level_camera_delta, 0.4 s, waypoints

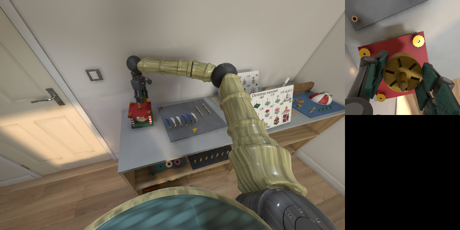R -212 458 674, 1 100 -1, -33 0 -94, 56. Base. Head -21 42. Camera 1489, 0 68 74, 100 0 0

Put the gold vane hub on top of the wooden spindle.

R493503503501500501496 B500500500
